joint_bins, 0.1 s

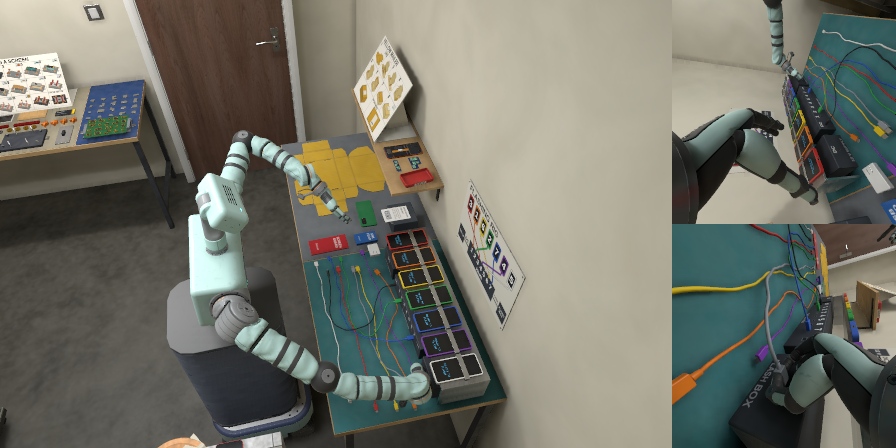R joints 53 47 -41 35 134 -73 -106, 615 -377 35, 49 -2 -87, -2 100 -3, 4, tips 18 27 90, 15 49 92, 6 38 52. L joints 66 94 -63 127 95 -27 -27, 469 219 276, 59 -4 -81, -18 97 -17, 81, tips 13 10 103, 18 -89 104, 3 -90 105. Torso joints 279. Base. Camera 217 -1023 1635, 12 66 -75, 98 -22 -3

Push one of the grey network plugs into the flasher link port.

128 128 128 127 128 128 128 0 128 128 128 128 128 128 128 128 128 128 128 128 128 128 128 128 255 128 128 128 128 128 128 128 128 128 128 128 128 128
